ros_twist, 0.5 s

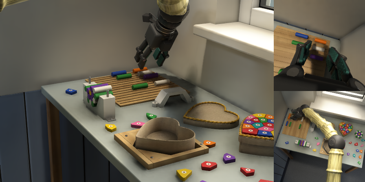R 1013 -44 870, 22 53 -82, 92 -38 0, 58. Camera -123 -899 1295, 73 58 -35, 63 -78 1

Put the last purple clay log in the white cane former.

twist: {linear: {x: 0.003, y: 0.002, z: -0.019}, angular: {x: -0.01, y: 0.01, z: 0.01}}
gripper: {position: 0.058}
